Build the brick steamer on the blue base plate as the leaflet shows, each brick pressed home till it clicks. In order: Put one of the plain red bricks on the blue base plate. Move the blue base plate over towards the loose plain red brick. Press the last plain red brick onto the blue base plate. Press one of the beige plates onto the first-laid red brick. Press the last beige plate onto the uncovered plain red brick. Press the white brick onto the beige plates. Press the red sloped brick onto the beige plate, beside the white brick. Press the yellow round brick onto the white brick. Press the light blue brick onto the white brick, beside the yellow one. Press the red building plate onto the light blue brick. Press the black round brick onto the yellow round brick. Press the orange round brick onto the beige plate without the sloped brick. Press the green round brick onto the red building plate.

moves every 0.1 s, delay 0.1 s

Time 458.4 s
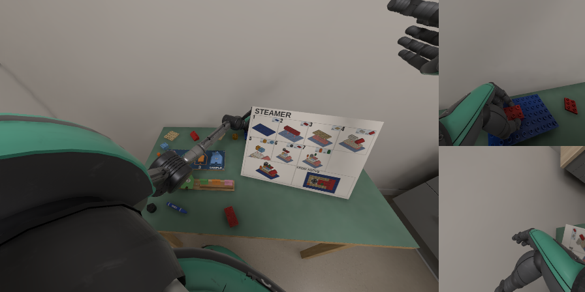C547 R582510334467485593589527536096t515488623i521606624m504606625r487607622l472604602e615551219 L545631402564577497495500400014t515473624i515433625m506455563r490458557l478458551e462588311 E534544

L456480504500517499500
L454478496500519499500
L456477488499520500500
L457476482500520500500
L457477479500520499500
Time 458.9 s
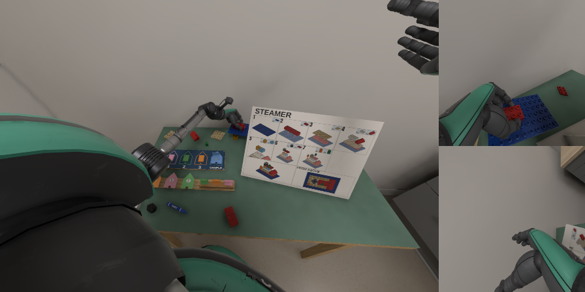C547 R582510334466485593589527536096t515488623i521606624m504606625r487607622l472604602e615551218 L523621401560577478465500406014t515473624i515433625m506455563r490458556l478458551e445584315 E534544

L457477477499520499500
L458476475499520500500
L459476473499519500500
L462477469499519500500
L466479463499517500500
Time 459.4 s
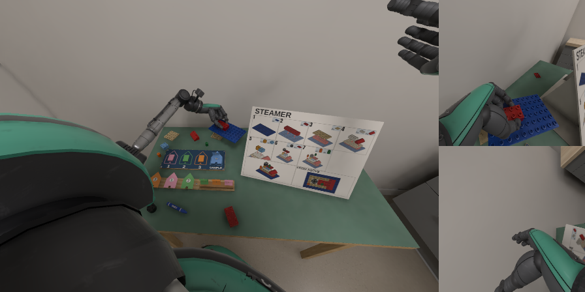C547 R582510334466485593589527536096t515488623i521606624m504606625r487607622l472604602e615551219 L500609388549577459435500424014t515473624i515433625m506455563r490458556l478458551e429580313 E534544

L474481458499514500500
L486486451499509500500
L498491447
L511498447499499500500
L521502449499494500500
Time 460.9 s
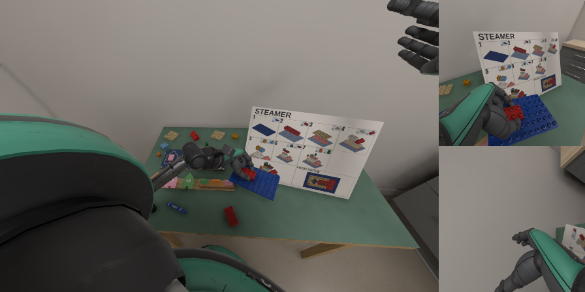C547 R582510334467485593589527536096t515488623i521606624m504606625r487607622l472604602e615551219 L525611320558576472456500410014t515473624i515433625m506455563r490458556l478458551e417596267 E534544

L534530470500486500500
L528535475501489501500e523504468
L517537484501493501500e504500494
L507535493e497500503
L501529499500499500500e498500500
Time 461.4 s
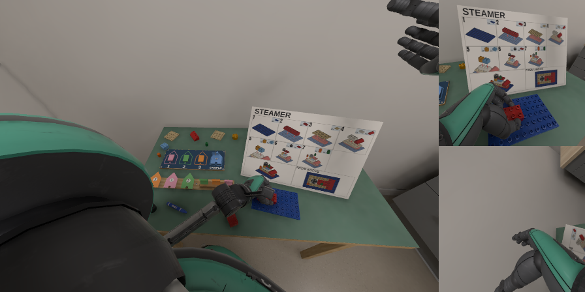C547 R582510334467485593589527536096t515488623i521606624m504606625r487607622l472604602e615551219 L542628307563576485477500403014t515473624i515433625m506455563r490458556l478458551e431601249 E534544

L499519500t502482495i502517495e500500499
L499508500t500496499i500504499
Lt500501500i500499500
Lt500501500i501499500
Lt500502500i500499500
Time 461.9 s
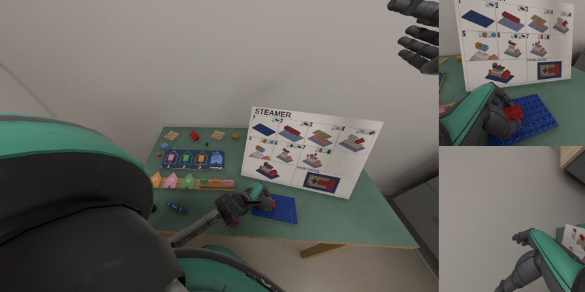C547 R582510334467485593589527536096t515488623i521606624m504606625r487607622l472604602e615551219 L542636306563576485478500403016t515474624i515431625m506455563r490458556l478458551e430601249 E534544

Lt500502500i500498500
Lt500508500i500494500m500501503r500501502l500501501
L500500500t500506500m500501506r500503503l500500503
Li500497500r500501506l500501504
Lt500501500m500500506r500501504
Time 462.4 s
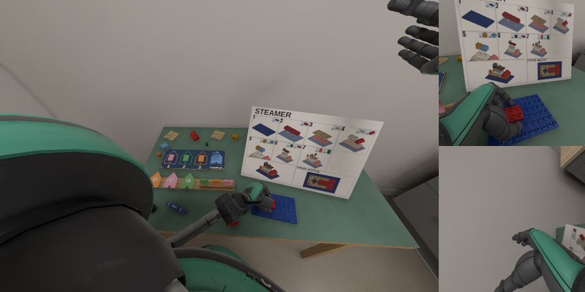C547 R582510334467485593589527536096t515488623i521606624m504606625r487607622l472604602e615551219 L542636306563576486478500403025t515481625i515425626m506456566r490459558l478459552e430601249 E534544

Lm500500506r500500503l501502505
Lr500500502
Lr500500502
Lr500500502l500500502
Lr500500502
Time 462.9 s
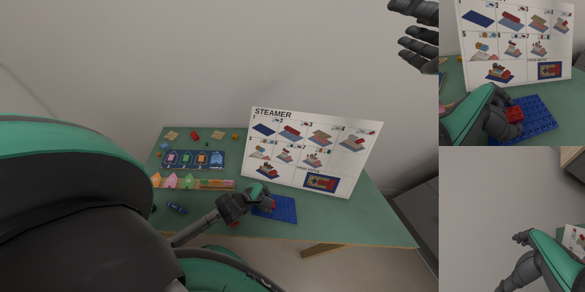C547 R582510334467485593589527536096t515488623i521606624m504606625r487607622l472604602e615551219 L542636306563576486478500403026t515482624i515425626m506456574r490460564l478461559e430601249 E534544

L500496500t500502500i500498500r500500502
L500485500500502501500
L498476501501505502500i500498500l501500500
L496476502501511504500
L494481503502515506500
L492486504502518506500
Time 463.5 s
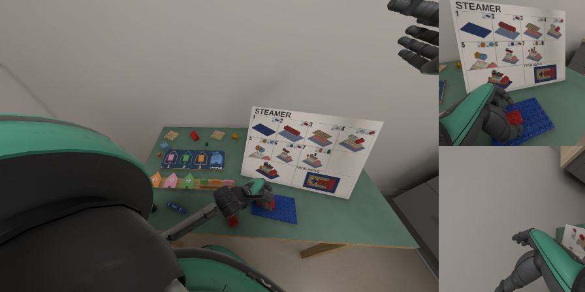C547 R582510334467485593589527536096t515488623i521606624m504606625r487607622l472604602e615551219 L541628306559579481470500405029t515484624i515423625m506456574r490460566l479461560e428601255 E534544

L491489503502518506500
L490491503503518506500
L488494502503519505500
L486496502503519505500
L483497502502518505500
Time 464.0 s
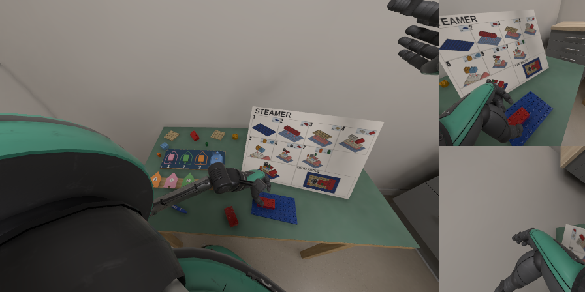C547 R582510334467485593589527536096t515488623i521606624m504606625r487607622l472604602e615551219 L535623307541586469441500420029t515484624i515423625m506456574r490460566l479461560e420596277 E534544

L480500502502518504500
L477501500503519504500
L473501495504519504500
L468501491505518503500
L464501486506517503500
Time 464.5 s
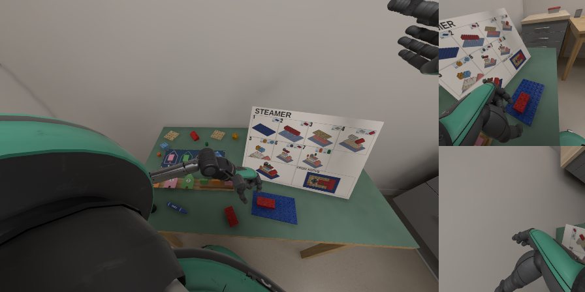C547 R582510334467485593589527536096t515488623i521606624m504606625r487607622l472604602e615551219 L523623307522591464417498444029t515484624i515423625m506456574r490460566l479461560e410583291 E534544

L463501484507516502500
L469504485506513501500
L478506488504509501500
L490504493502504501500
L497502498
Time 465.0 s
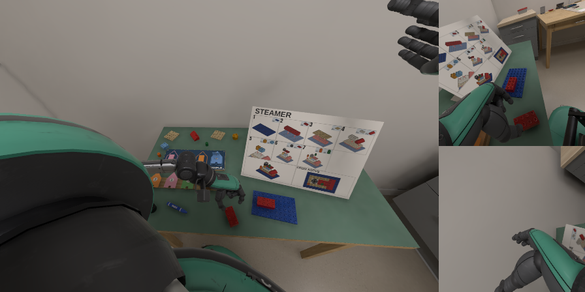C547 R582510334467485593589527536096t515488623i521606624m504606625r487607622l472604602e615551219 L506625300511595470406500467029t515484624i515423625m506456574r490460566l479461560e396563295 E534544

hold
hold
L502510496
L503521491
L503524491500501500500
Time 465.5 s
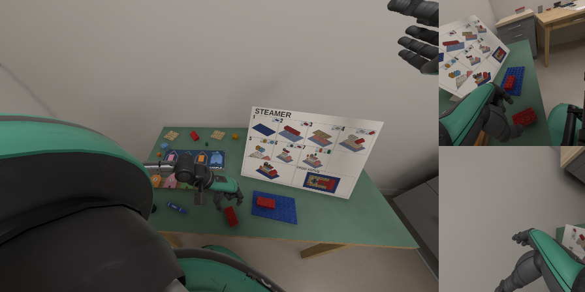C547 R582510334467485593589527536096t515488623i521606624m504606625r487607622l472604602e615551219 L506627299510595471405500468029t515484624i515423625m506456574r490460566l479461560e396563294 E534544

L502520494
L501516497
L500512499
L500506500
hold
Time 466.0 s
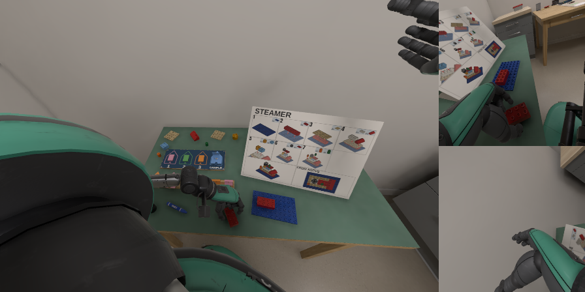C547 R582510334467485593589527536096t515488623i521606624m504606625r487607622l472604602e615551219 L507637296510595471405500469029t515484624i515423625m506456574r490460566l479461560e398571290 E534544

hold
Lt500496500i500503500
Lt500494500i500505500
Li500505500
Lt500495500i500505500
Lt500496500i500505500
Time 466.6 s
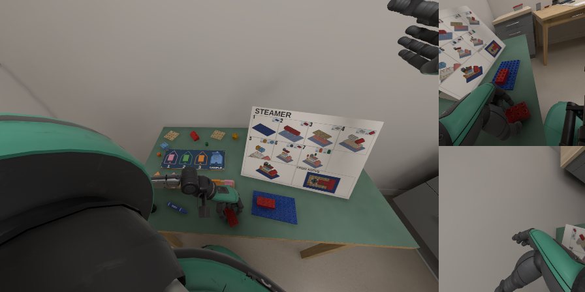C547 R582510334467485593589527536096t515488623i521606624m504606625r487607622l472604602e615551219 L507638296510595471405500469021t515479625i515427626m506456574r490460566l479461560e398571290 E534544

Lt500496500i500505500
Lt500495500i500506500
Lt500499500i500501500
Lt501492498i501509498m500500499r500500499l500500499
Lt501483495i502517495m500500497r500500497l500500497
Lt502477492i503523492
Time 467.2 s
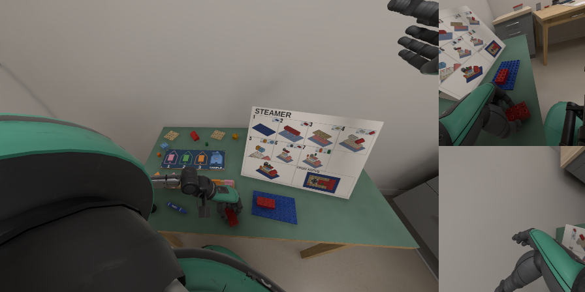C547 R582510334467485593589527536096t515488623i521606624m504606625r487607622l472604602e615551219 L507638296510595471405500469016t515475625i515432626m506456574r490460566l479461560e398571290 E534544

Lt502478493m500500497r500500497l501500497
Lt502477493i504524492m500500497r500500497l501499498
Li504523492m500500497l501499498
Lm500500497r500500497l500500498
L500499500
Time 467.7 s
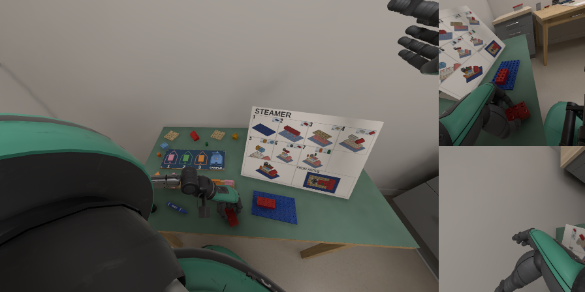C547 R582510334467485593589527536096t515488623i521606624m504606625r487607622l472604602e615551219 L507638296510595471405500469014t515474624i515433625m507456569r490460561l479460555e398571290 E534544

L500493500m500500497r500499497l500500498
L502486501500499500500
L510481507499495500500m500500497l500499498
L520479513498490500500
L530483518497486499500m500499498r499499499
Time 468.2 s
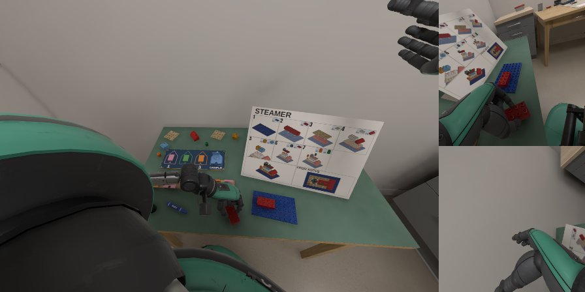C547 R582510334467485593589527536096t515488623i521606624m504606625r487607622l472604602e615551219 L508633298511595470406500466014t515473624i515433625m507456565r491459558l479460553e398571290 E534544

L536488519497484499500
L539490514497482500500r499499499l500499499
L539489507498481501500
L538487499499482501500
L537486493500482501500r500499499
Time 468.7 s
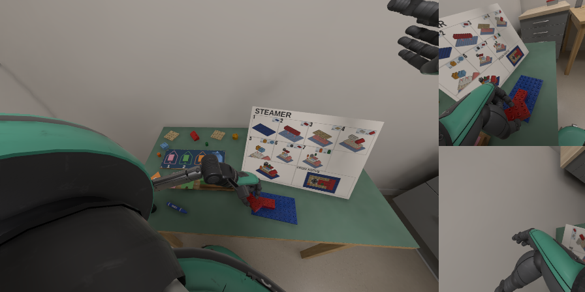C547 R582510334467485593589527536096t515488623i521606624m504606625r487607622l472604602e615551219 L527626305520593470420497440014t515473624i515433625m507455563r490458556l478458551e415590286 E534544

L534489492500481502500
L531493493500481502500
L528498495501482501500
L525503497503482501500
L522507499504482501500
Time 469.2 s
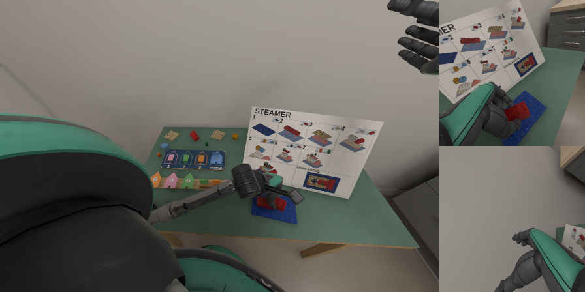C547 R582510334467485593589527536096t515488623i521606624m504606625r487607622l472604602e615551219 L545621302527594477445495416014t515473624i515433625m507455563r490457556l478458551e439603277 E534544

L520510501503482501500e527504493
L517515501503484501500e521501503
L514519502503487501500e515500508
L508519501502492501500e507499510
L503516501e501498508
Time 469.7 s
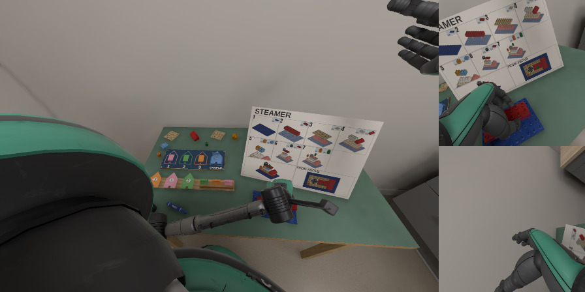C547 R582510334467485593589527536096t515488623i521606624m504606625r487607622l472604602e615551219 L556628303530595491473499404014t515473624i515433625m507455563r490457556l478458551e451606274 E534544

L500509501500499500500
hold
hold
L500500499
hold
L498502500
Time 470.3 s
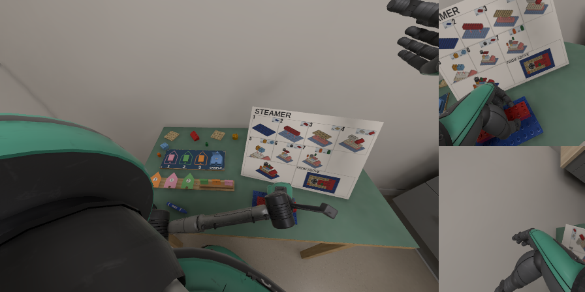C547 R582510334467485593589527536096t515488623i521606624m504606625r487607622l472604602e615551219 L556633303530595492476499403014t515473624i515433625m507455563r490457556l478458551e452605276 E534544

L497504500
L497505500
L497505500
L498504500
L499504500
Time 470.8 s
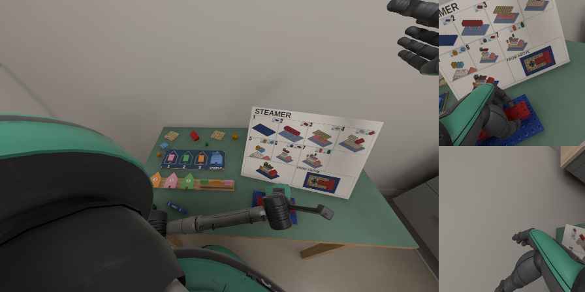C547 R582510334467485593589527536096t515488623i521606624m504606625r487607622l472604602e615551219 L555635303530595492476499403014t515473624i515433625m507455563r490457556l478458551e450605276 E534544

L499503500
hold
L499502501
L499502502
L499502500
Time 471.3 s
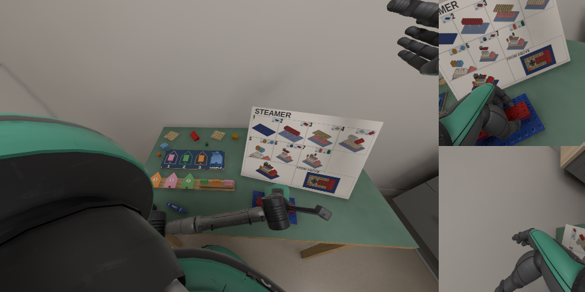C547 R582510334467485593589527536096t515488623i521606624m504606625r487607622l472604602e615551219 L555636303530595492476500403014t515474624i515433625m507455563r490457556l478458551e450605276 E534544

L499501498
L499501499
L500502500
hold
L500503500
L500502500
L500501500t501483495i503517495
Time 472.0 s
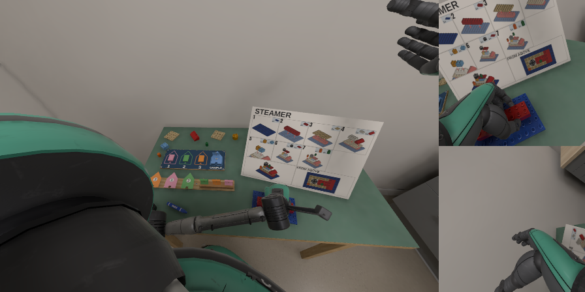C547 R582510334467485593589527536096t515488623i521606624m504606625r487607622l472604602e615551219 L555636303530595492476500403014t515474624i515433625m507455563r490457556l478458551e450605276 E534544

Lt500494499i501506499
Lt500501500i500499500
Lt500501500
Lt500501500i500498500
Lt500502500i500498500
Lt500506500i500494500m500500502r500501501l500501501
Li500494500m500501506r500503503
Lt500504500i500496500r500502506l501502505
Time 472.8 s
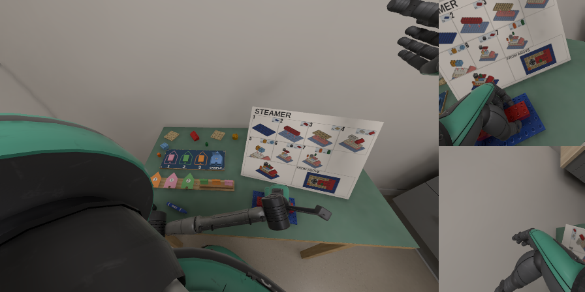C547 R582510334467485593589527536096t515488623i521606624m504606625r487607622l472604602e615551219 L555636303530595492476499403021t515478624i515429625m507455563r490458556l478458551e450605275 E534544

Lt500501500m500500506r500501504l501501504
L500498500501500501500m500500506r500500503
L500493500501500504500r500499504l501501503
L501488500502500508500r500500504e516498513
L503487503503500510500r500499503l500501503e521496522
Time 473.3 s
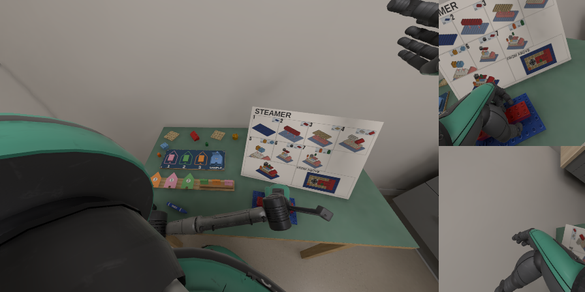C547 R582510334467485593589527536096t515488623i521606624m504606625r487607622l472604602e615551219 L555635303528596493476500403026t515482624i515425625m507456573r490460562l479461556e451605276 E534544

L504489508503500511500r500500502e523495519
L506494515502500511500e524495513
L507501518502500510500
L504505512501500507500
L501506504
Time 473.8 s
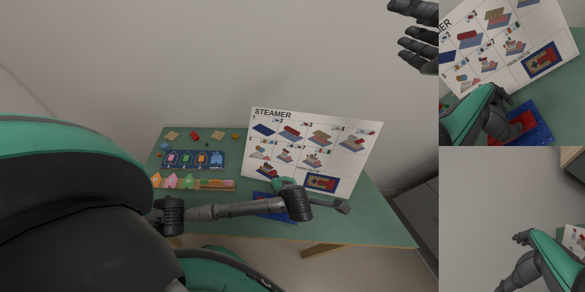C547 R582510334467485593589527536096t515488623i521606624m504606625r487607622l472604602e615551219 L557631308509600498476500403026t515482624i515425625m507456574r490460566l478462559e462603284 E534544

L500507500
L499507500
L499509500
L499511500
L499514500
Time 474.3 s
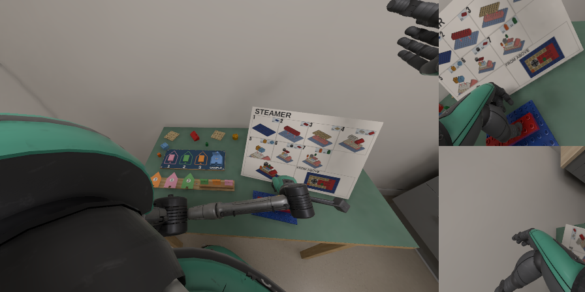C547 R582510334467485593589527536096t515488623i521606624m504606625r487607622l472604602e615552219 L557633310507600498476499403026t515482624i515425625m507456574r490460566l478462559e464603285 E534544

L498516500
L498518500t502499501
L497519500
L497520500
L497517500t503501501
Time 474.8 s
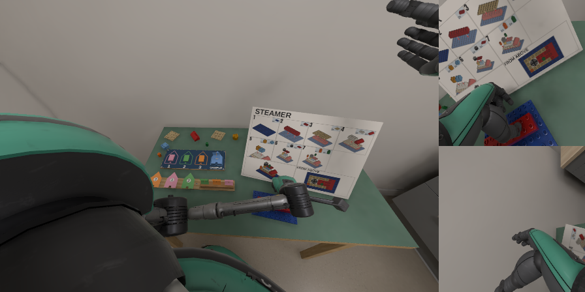C547 R582510334467485593589527536096t515488623i521606624m504606625r487607622l472604602e615552219 L558634310507600496476498403025t514481624i515425625m507456574r490460566l478462559e464603285 E534544

L498504500t503501502
L498490500t503502502
L500487500
Lt500501500
Lt499500499
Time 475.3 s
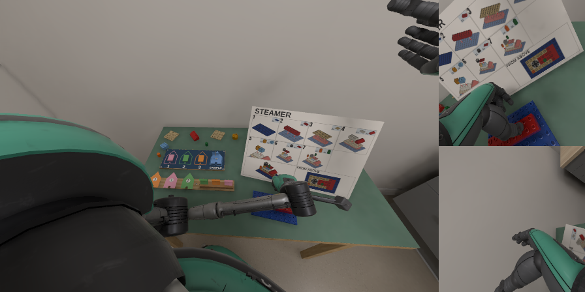C547 R582510334467485593589527536096t515488623i521606624m504606625r487607622l472604602e615551218 L557631309506600497476498403026t517482625i515425625m507456574r490460566l478462559e464603284 E534544

Lt498499499
L500498500
L500491500
L500484500e503498505
L500480500e505497506
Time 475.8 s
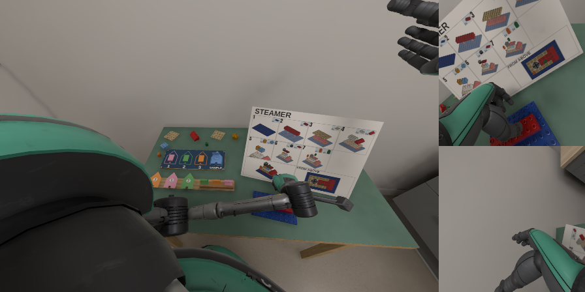C547 R582510334467485593589527536096t515488623i521606624m504606625r487607622l472604602e615551219 L557629309506600498476499403026t515481625i515425625m507456574r490460566l478462559e464603284 E534544

L500480500e505498505
L500488500
L500496500500500500500
hold
hold
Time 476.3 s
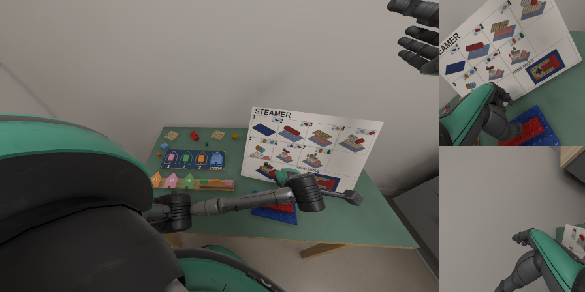C547 R582510334467485593589527536096t515488623i521606624m504606625r487607622l472604602e615551219 L557622310507600498476500403026t515481625i515425625m507456574r490460566l478462559e466602286 E534544

hold
Lt500504501i500496501
Lt500513501i500486501
Lt500523500i500477500
Lt500525498i500475498
Lt500519497
hold
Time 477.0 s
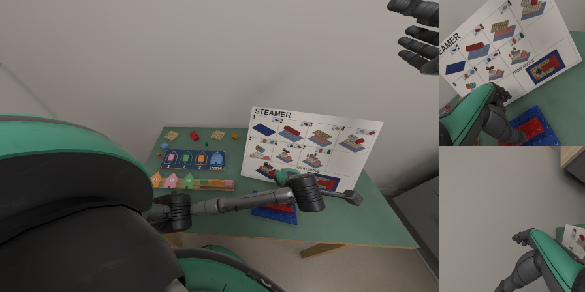C547 R582510334467485593589527536096t515488623i521606624m504606625r487607622l472604602e615551219 L557622310507600498476500403059t515503625i515401626m507456574r490460566l478462559e466602286 E534544

hold
hold
hold
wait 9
L488496505500498500500t500490502i500505501
L475493512500496499500t500484502i500510501
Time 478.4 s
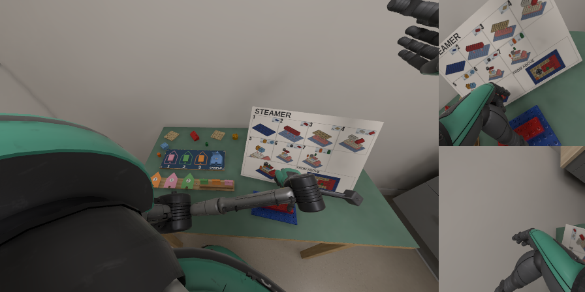C547 R582510334467485593589527536096t515488623i521606624m504606625r487607622l472604602e615551219 L557622310507600498476500403071t515513623i515396624m507456574r490460566l478462559e466602286 E534544

L464490518500494499500t500485499i500512501
L457488523500494500500t500489495i500508499
L453487526500495500500t500491490i500508491
L453486527500496499500t500497494i500506491e461494509
L455484529t500498494i500503492e462491510
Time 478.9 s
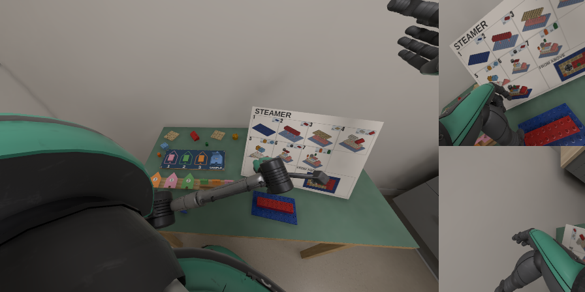C547 R582510334466485593589527536096t515488623i521606624m504606625r487607622l472604602e615551219 L538617320508600498485500401042t515492620i515413624m507456574r490460566l478462559e451602288 E534544

L457483532499500500500t500498498i500500501e464489510
L459483534499503500500t500492497i500505501m500500499r500500499l501499499
L461483535499506500500t498499499i500502497m499500501r500500501l500499501
L464483538500508500500t500502499r500500501l500500501
L466485541500509501500m500500501
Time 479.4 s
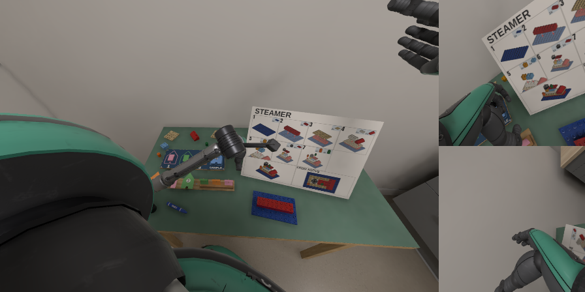C547 R582510334466485593589527536096t515488623i521606624m504606625r487607622l472604602e615551219 L515608337509600497483498402033t515486614i515419617m506456573r490460566l479461559e431596293 E534544

L470493545500509501500
L475501549501508501500
L480509550501507501500
L483515550501506502500
L487520550502504502500r500500499
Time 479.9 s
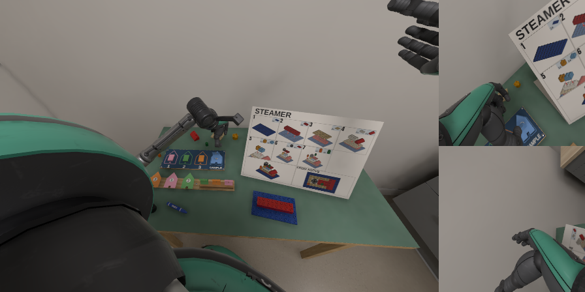C547 R582510334467485593589527536096t515488623i521606624m504606625r487607622l472604602e615551219 L500606362507600496467498405037t515489613i515418614m506456574r490460567l478461560e421588298 E534544

L490524549502504502500
L493527548502503502500
L495529547502503502500
L497530546502503502500
L497529544502502502500
